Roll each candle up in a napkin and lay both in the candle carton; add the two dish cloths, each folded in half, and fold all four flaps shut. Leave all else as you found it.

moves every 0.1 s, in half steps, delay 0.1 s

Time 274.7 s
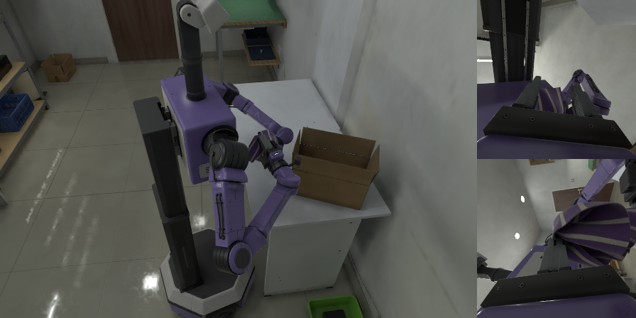C543 R522692489462476589498597525002e495708371 L520736497442507419581500441060e486701584

L486500499500500500460
L484500500500500500475
hold
hold
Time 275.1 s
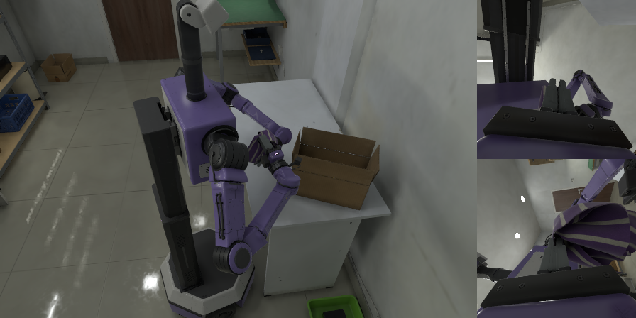C543 R522692489462476589498597525002e495708371 L518736497442507419581500441006e485702585

hold
hold
hold
hold
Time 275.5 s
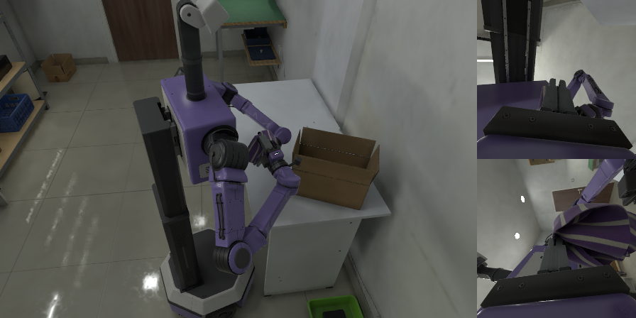C543 R522692489462476589498597525002e495708371 L518736497442507419581500441006e485702585

hold
hold
hold
hold
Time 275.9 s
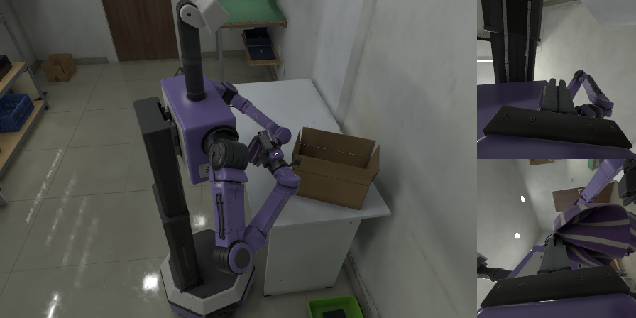C543 R522692489462476589498597525002e495708371 L518736497442507419581500441006e485702585

hold
hold
hold
hold
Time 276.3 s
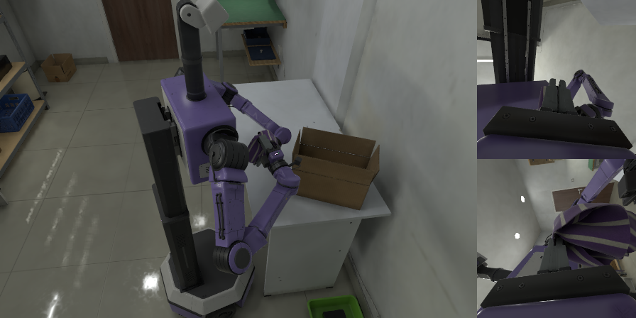C543 R522692489462476589498597525002e495708371 L518736497442507419581500441006e485702585

hold
hold
hold
hold
hold
